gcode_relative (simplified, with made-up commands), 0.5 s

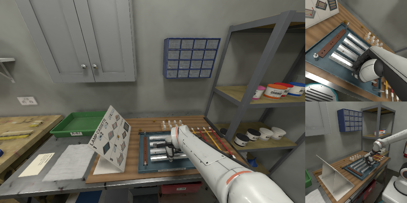R 418 5 75, -17 -3 -98, 98 -7 -17, 0, tips 21 59 176, 33 76 178, 8 79 177, -14 62 80, -31 59 73. Base. Head -5 28. Camera 31 149 680, 88 -7 -46, -8 -100 0

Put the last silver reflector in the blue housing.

G91 G1 X0.1 Y0.3 Z-16.2 A-0.2 B0.1 C-0.4 S0.0
